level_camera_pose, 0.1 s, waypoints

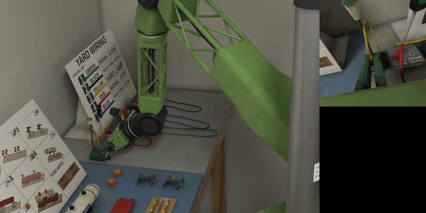R -269 905 1572, -81 54 24, 28 -1 96, 10. Base. Camera 945, -3 44 90, 100 7 0
R433726643419554524528499596010 B500500500

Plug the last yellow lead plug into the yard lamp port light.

R433726643420555524528500596000 B500500499
